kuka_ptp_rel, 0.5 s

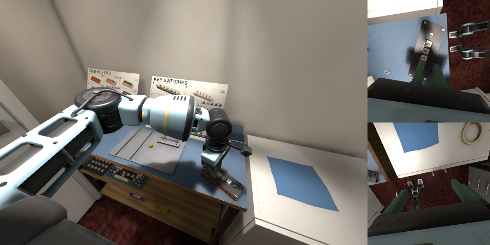R joints -3 114 41 115 -68 89 -141, 415 -377 201, 0 0 -100, 0 -100 0, 110. L joints 121 16 -100 94 99 -75 -36, 476 -4 56, -6 -14 -99, -92 38 0, 22. Torso joints 410. Base. Camera 194 28 471, 76 25 -60, 32 -95 0

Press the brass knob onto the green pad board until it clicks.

R: PTP_REL {A1 0.23, A2 0.04, A3 0.13, A4 -0.03, A5 0.13, A6 0.19, A7 0.03}
L: PTP_REL {A1 2.41, A2 15.86, A3 -2.74, A4 6.43, A5 -2.23, A6 -1.50, A7 5.11}
SET_torso({t1 -1.2})
